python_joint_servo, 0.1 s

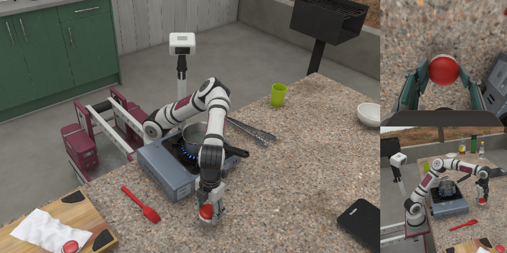R joints -25 44 -74 80 42 86 33, 900 -151 814, 1 1 -100, -98 -18 -1, 60. Torso joints 82. Camera 1395 -636 1719, -61 49 -62, 62 79 2
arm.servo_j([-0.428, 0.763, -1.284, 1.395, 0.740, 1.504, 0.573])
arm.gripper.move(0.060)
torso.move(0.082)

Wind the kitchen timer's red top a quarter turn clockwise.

arm.servo_j([-0.428, 0.764, -1.281, 1.396, 0.739, 1.500, 0.575])
arm.gripper.move(0.051)
